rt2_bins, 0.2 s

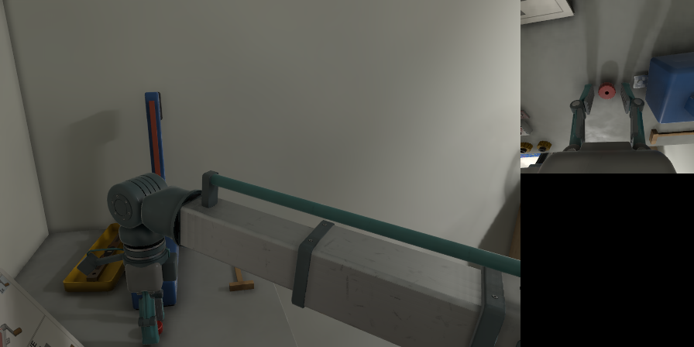R 645 -487 21, 0 0 -100, -8 -100 0, 45. Base. Camera 556 68 458, -17 -94 -30, -98 18 -1

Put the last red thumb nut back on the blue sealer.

0 128 128 128 128 128 128 214 128 128 128
